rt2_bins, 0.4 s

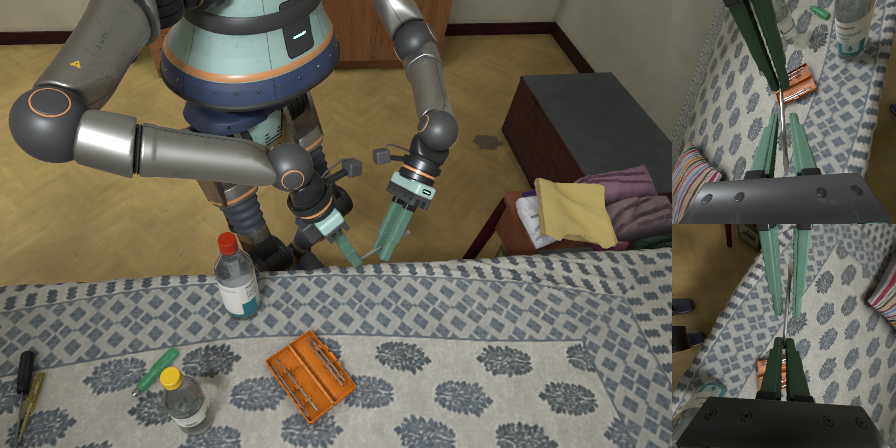R 466 -223 242, 35 26 -90, 90 -35 26, 5. L 491 -169 230, 8 -69 -72, -84 34 -42, 16. Camera 730 -609 896, -39 50 -77, 76 64 3

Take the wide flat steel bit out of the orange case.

0 128 128 128 128 128 128 255 129 128 129 128 128 128 255
